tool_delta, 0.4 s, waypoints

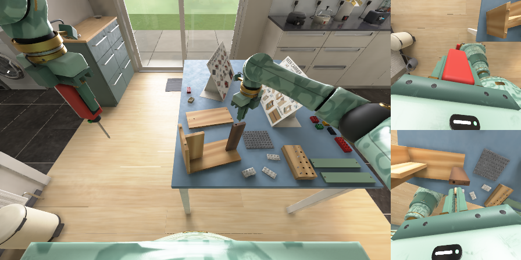R 190 431 433, 0 100 0, 82 0 57, 6. L -283 243 292, -2 100 1, 97 2 -23, 42. Base. Head 0 50. Camera 711, 0 77 64, 100 0 0

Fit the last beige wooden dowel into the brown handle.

R504495520500500498494 L500501499500500500490 B500500500
